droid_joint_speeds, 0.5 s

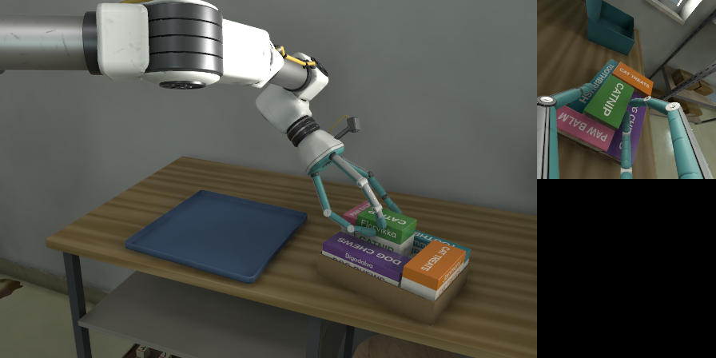R joints 107 72 -118 65 -129 90 20, 446 -819 105, -30 -73 -62, -93 37 1, 56, tips 0 -76 199, 12 6 198, -12 6 198. Torso joints 258. Base. Camera -368 -848 510, 89 26 -38, 29 -96 4

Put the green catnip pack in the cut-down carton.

[0.09, 0.05, 0.02, 0.07, -0.04, 0.09, -0.05, 0.67, 0.000, -0.002, 0.000, -0.003, -0.001, 0.002, 0.001, -0.001, 0.002, 0.000, 0.000, 0.000, 0.000]
